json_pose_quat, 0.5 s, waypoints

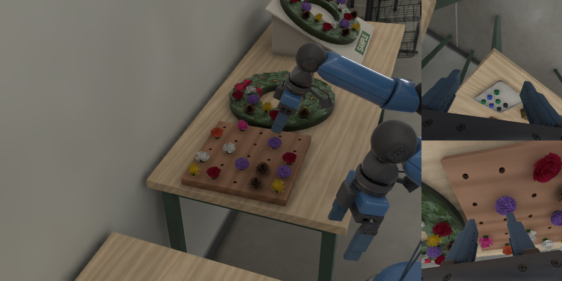R 488 -341 835, 31 -15 -94, 41 91 0, 46. L 454 137 887, 30 0 -95, 0 100 0, 94. Base. Camera 716 800 1618, -2 -81 -58, -99 8 -7
{"right": {"position": [0.488, -0.341, 0.835], "rotation": [0.172, 0.208, 0.962, -0.039], "gripper": 0.046}, "left": {"position": [0.454, 0.137, 0.887], "rotation": [0.151, 0.000, 0.989, 0.000], "gripper": 0.094}, "base": [0.000, 0.000, 0.000]}

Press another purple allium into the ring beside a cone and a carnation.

{"right": {"position": [0.506, -0.319, 0.827], "rotation": [0.173, 0.202, 0.963, -0.038]}}
